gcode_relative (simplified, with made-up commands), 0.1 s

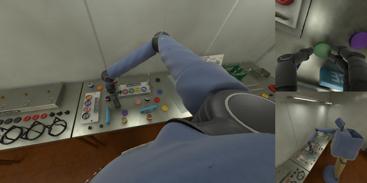R 670 -113 33, 0 0 -100, -100 1 0, 47, tips 0 -35 176, 15 38 178, -15 32 177. Base. Head -30 52. Camera 123 -44 888, 53 -31 -79, -50 -86 0

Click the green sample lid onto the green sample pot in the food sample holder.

G91 G1 X0.0 Y0.0 Z0.0 A0.0 B0.0 C0.0 S32.4
